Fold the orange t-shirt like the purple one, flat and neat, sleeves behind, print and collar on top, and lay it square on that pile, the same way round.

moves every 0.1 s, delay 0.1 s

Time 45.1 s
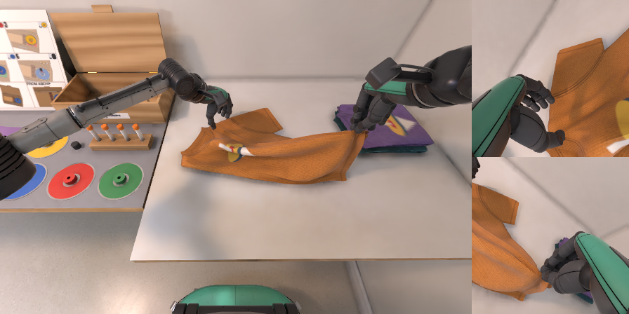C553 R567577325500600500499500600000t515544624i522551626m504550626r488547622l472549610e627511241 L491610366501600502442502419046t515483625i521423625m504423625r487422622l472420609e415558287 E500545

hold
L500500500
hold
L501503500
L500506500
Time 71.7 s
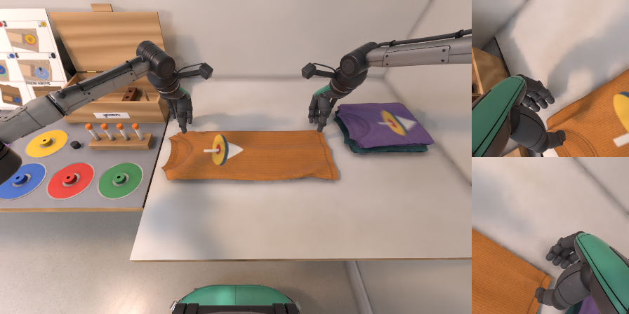C553 R566611365500595467499533595046t515516624i521577625m504577625r488578621l472580609e597520287 L466610363500595467501467405046t515484625i521422625m504423625r488422621l473420610e413554287 E500545

R499485498504501499500 L500489502505505499500
R500480495505502499500 L501485502506506499500
R500478492506502499500 L502482502506506499500
R499478489507502500500 L502481501507507499500
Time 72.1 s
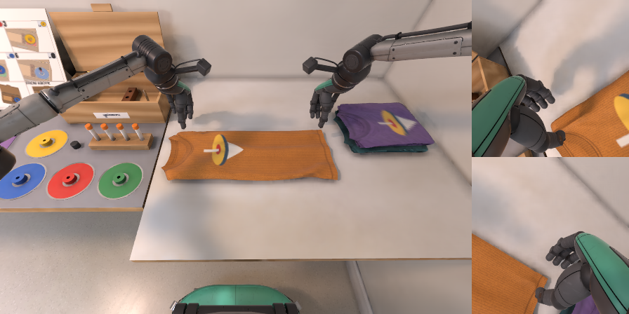C553 R566605364500596473502527596046t515516624i521577625m504577625r488578621l472580609e600514284 L466605364500596474494474404046t515484625i521423625m504423625r488422621l473420610e411552286 E500545

R497479487507502500500 L503481499507508499500
R497480484507502500500 L504481498507508499500
R496481483507501500500 L505482497507507499500
R496482482507501500500 L505482496507507499500e490493494
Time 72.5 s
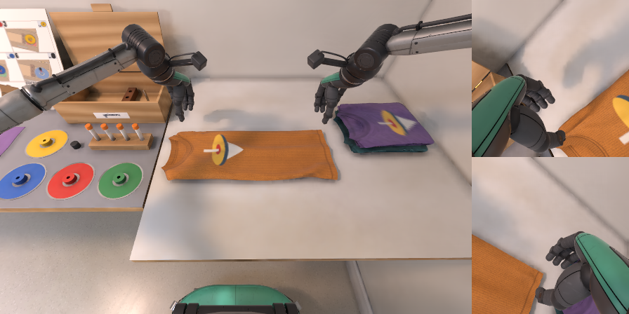C553 R565597359500599484504516599046t515516624i521577625m504577625r488578621l472580609e604506277 L467598364498599483483483403046t515484625i521423625m504423625r488422621l473420610e407551284 E500545

R496483481506502499500 L506482495507507498500
R496484481506502499500 L506483494507508498500
R496487480506502499500e512495483 L507485493507507499500
R495489482506502500500 L507486494506507499500
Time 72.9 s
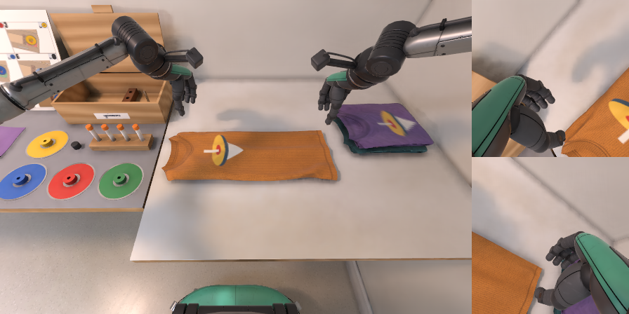C553 R563591352500600493507507600046t515516624i521577625m504577625r488578621l472580609e609502269 L469592363499600494473494404046t515484625i521423625m504423625r488422621l473420610e403549281 E500545

R496492485504501500500 L507489495505505499500
R497494490503501500500 L504493496503504499500
R498497495 L502497498
R499499498
